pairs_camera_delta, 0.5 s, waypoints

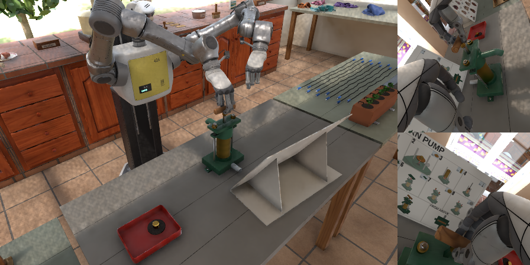R 98 -93 1007, 7 82 57, 42 49 -76, 16, tips 16 35 134, 25 66 136, 7 68 135, -11 46 60. L 223 -200 1156, 3 82 57, 34 -54 77, 13, tips 16 -30 123, 18 -72 124, 7 -47 80, -11 -44 71. Base. Camera 765, -3 -82 -57

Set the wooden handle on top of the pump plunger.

R: position x=+0 y=+0 z=+0 rotation rx=+2.2 ry=+29.5 rz=+20.7 grip=-15 thumb thumb_x=-1 thumb_y=+17 thumb_z=-6 index index_x=-1 index_y=-8 index_z=-3 middle middle_x=-1 middle_y=-7 middle_z=-3 ring ring_x=+0 ring_y=+0 ring_z=+0 | L: position x=+1 y=+1 z=+0 rotation rx=-0.1 ry=-0.4 rz=-0.3 grip=-1 thumb thumb_x=+0 thumb_y=+0 thumb_z=+0 index index_x=+0 index_y=+0 index_z=+0 middle middle_x=+0 middle_y=+0 middle_z=-1 ring ring_x=+0 ring_y=+0 ring_z=+0 | base forward=+0 left=+0 turn_left=+0.0
